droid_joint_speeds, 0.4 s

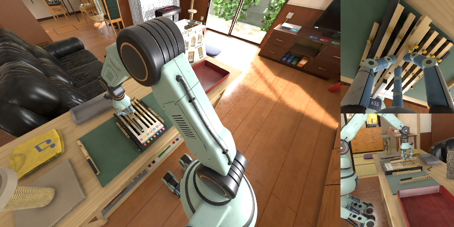R joints -7 26 96 -2 44 98, 507 64 100, 5 0 -100, 0 -100 0, 20, tips 0 -11 146, 18 12 147, -18 12 147. Torso joints 195. Base. Camera 28 159 673, 41 -40 -82, -70 -71 0

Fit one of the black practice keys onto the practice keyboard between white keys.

[-0.06, 0.05, -0.03, -0.17, 0.03, 0.17, 0.96, 0.000, 0.000, 0.000, 0.000, 0.000, 0.000, 0.000, 0.000, 0.000, 0.000, 0.000, 0.000, 0.000]
